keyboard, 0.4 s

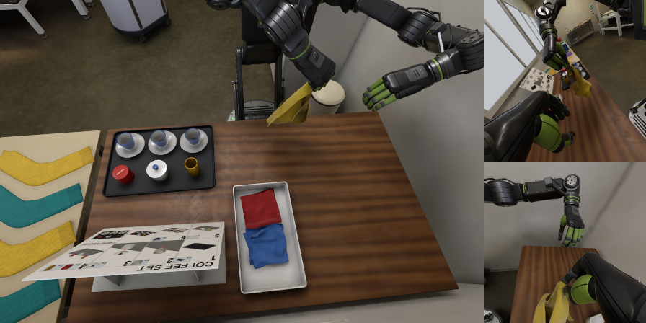R 222 478 499, 16 96 24, 89 -4 -46, 0, tips 6 44 122, 18 45 124, 6 45 63, -10 43 56, -22 41 51. L 401 507 467, -21 97 10, 96 19 23, 30, tips 15 -25 124, 21 -69 126, 4 -70 125, -12 -70 122, -28 -72 109. Base. Camera 802, 1 90 44, 100 -1 0

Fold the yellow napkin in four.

R> a10 r10 w16 k7 q5 j4 L> d13 f15 s9 i4 j1 z8 thumb 0 3 0 index 0 -3 0 middle 0 -3 0 ring 0 -2 0 little 0 -3 0
